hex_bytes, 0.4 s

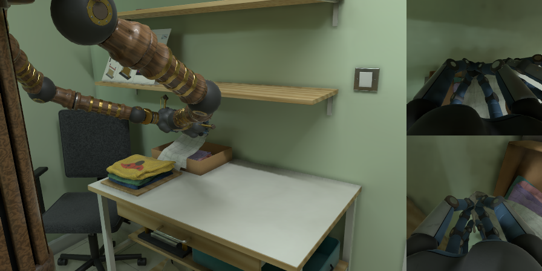R -14 427 1657, 39 31 87, -78 62 13, 2, tips 0 -11 177, 13 3 178, 2 11 177, -11 -2 177. L -91 429 1717, 83 29 48, 48 -82 -32, 2, tips 0 12 177, 11 3 175, -2 -10 176, -13 -1 177. Base. Camera 617, -1 28 96, 100 4 0

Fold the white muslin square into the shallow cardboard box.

7F87B48BA800800800FFF80080080080080080080080080080080080085E7FB8BB8197DD7F0FF6800800800800800800800800800800800800800800800
